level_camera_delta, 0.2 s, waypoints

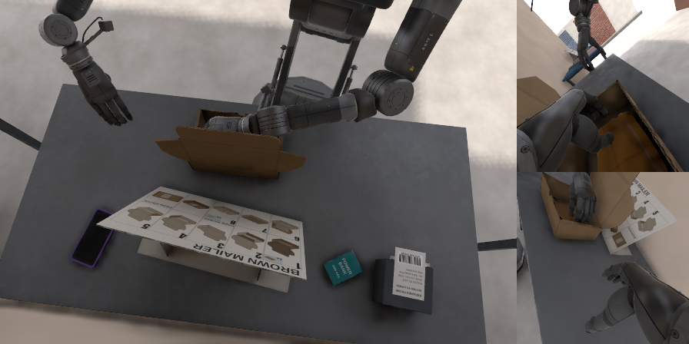R -388 784 449, 1 100 -1, 55 -2 -84, 92, tips 15 -7 124, 21 100 125, 4 100 125, -13 101 122, -27 99 105. L -104 822 365, -25 97 3, 96 25 -11, 36, tips 15 -22 124, 21 -72 126, 4 -72 125, -13 -72 121, -28 -74 109. Base. Camera 1655, 1 95 30, 100 -1 0

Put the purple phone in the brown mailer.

R500500500500500500500t500501500m500500500r500500500l499501499 L500468502500500500499t500500500i500500500m500500500r500500500l500500500 B500500500
